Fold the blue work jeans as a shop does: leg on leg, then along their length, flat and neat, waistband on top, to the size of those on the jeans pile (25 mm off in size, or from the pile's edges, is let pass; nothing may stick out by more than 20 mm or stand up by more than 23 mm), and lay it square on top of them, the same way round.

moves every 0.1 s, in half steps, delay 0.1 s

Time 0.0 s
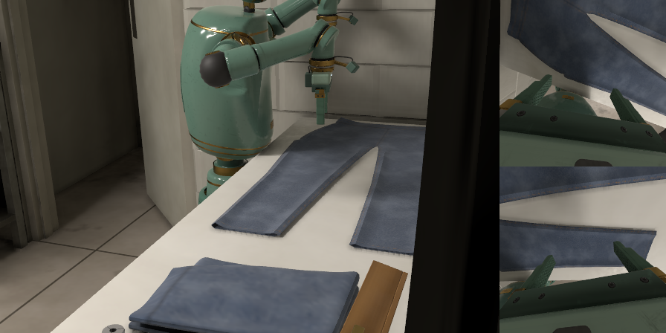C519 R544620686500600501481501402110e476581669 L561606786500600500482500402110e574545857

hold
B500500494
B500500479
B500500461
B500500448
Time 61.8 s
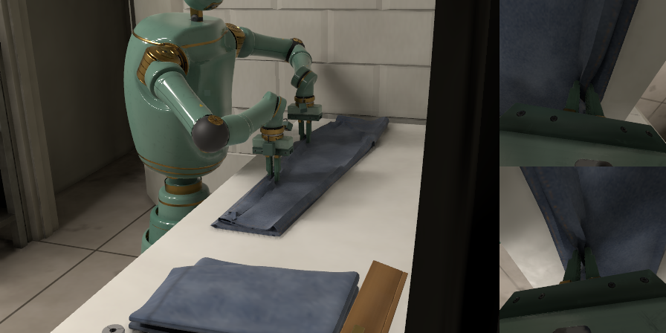C519 R510671705500600500593500463009e470617645 L542673795500600500407500538012e539605866

R485500506 L487498505
R491500504
L496500502
hold
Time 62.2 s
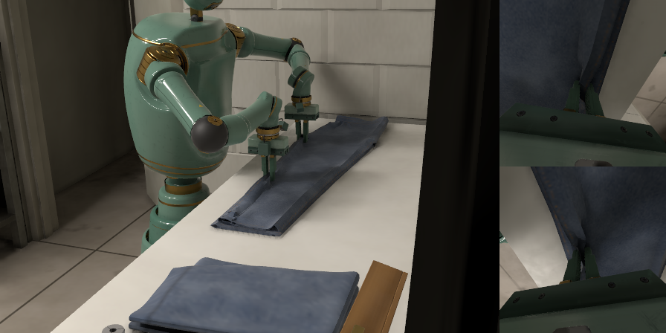C519 R508672706500600500593500463009e469618645 L540673796500600500407500538012e538605867

R497498499
hold
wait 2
R496500502500500500509 L496500500
R493500503500500500523 L494500500500500500521
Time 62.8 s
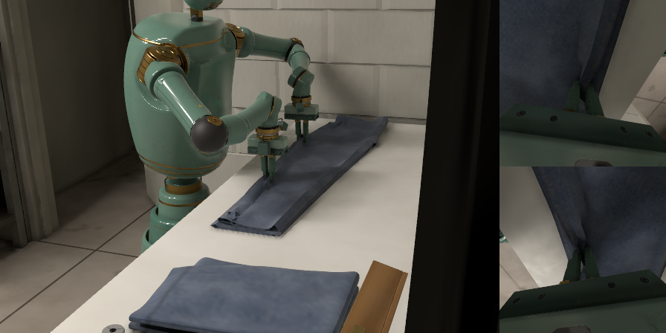C519 R507672706500600500593500463009e469617645 L540673796500600500407500538012e538605867

R487500505 L486502504
R480500508500500500525 L480500508500500500540
R470492512 L470492512
R467480514500502500503 L468480516500498500503
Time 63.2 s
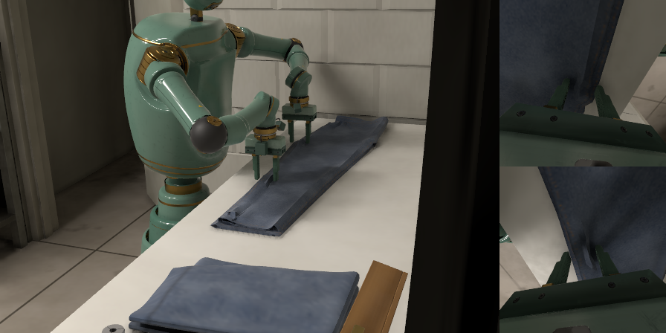C519 R505672707500600500593500463058e469618645 L537674796500600500407500538058e538605868

R476466506500506500500 L476466514500494500500
R487456495500512500500 L492456512500488500500
R493456477500522500500 L510456518501478502500
R494460459500530500500 L520458526501470502500
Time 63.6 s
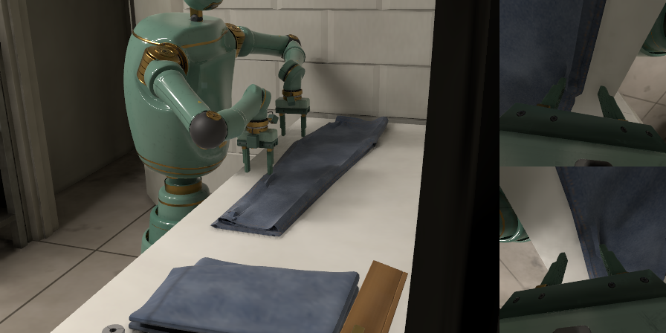C519 R500665708500600500591500459061e469613643 L533667799500600500406500533061e536601871

R493464447500530500500 L526462532500470500500
R491464441501528502500 L530464535500474500500
R492464438501526502500 L532464536500476500500
R493466440500522500500 L532466536500478500500
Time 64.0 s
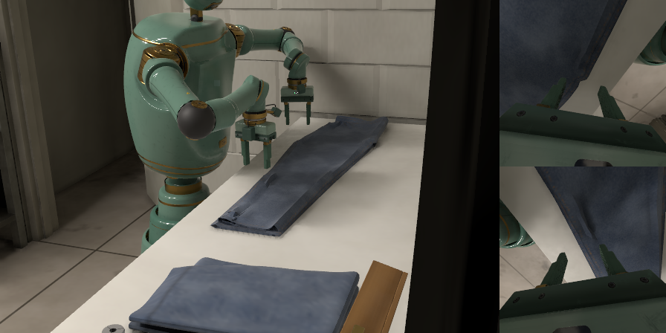C519 R498656696500600500579500438061e458603635 L539658807500600500401500511061e529594879

R492470445500520500500 L530470535500480500500
R493474451500516500500 L526474530502482499500
R496482465498512501500 L519480520502488499500
R498490479 L512488512500494500500
